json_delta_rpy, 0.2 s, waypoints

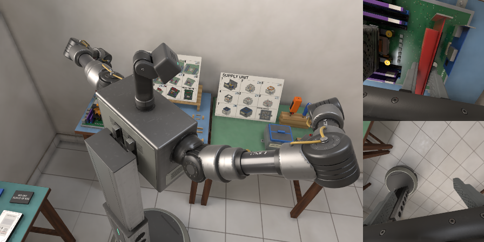R 400 -490 1321, 0 0 -100, 0 -100 0, 110. L 276 721 964, -1 0 -100, 78 62 -1, 22. Base. Camera -340 -548 2129, 50 47 -73, 72 -69 4

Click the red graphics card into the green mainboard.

{"right": {"position": {"x": 0.1, "y": -0.3, "z": -0.2}}, "left": {"position": {"x": 0.0, "y": 0.0, "z": -4.2}, "rotation": {"roll": 0.0, "pitch": -0.2, "yaw": 0.0}, "grip": 0.00}, "base": {"forward": 0.0, "left": 0.1, "turn_left": 0.0}}
